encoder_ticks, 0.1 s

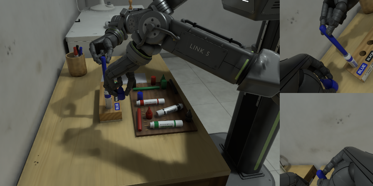R joints 49 19 -64 83 59 -22 68, 575 117 953, -10 92 -38, 99 11 -1, 2, tips 14 29 104, 14 50 105, 6 38 53, -9 36 47, -18 35 42. L joints 33 44 -38 110 39 -72 28, 535 202 895, 0 0 -100, -97 26 0, 15, tips 12 -24 104, 20 -52 105, 5 -52 105, -8 -36 47, -18 -35 43. Torso joints 736. Base. Camera 555 682 1195, -13 -83 -54, -99 16 -1
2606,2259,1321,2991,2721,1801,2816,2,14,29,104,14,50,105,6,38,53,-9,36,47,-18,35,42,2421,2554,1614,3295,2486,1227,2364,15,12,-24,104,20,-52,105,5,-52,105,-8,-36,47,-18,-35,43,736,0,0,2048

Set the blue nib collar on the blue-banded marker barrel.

2602,2257,1319,2987,2721,1806,2813,0,15,38,101,15,41,102,6,38,53,-9,37,46,-18,34,43,2421,2554,1614,3295,2486,1227,2364,0,13,-35,101,19,-46,103,5,-47,103,-8,-36,47,-18,-34,43,736,0,0,2048
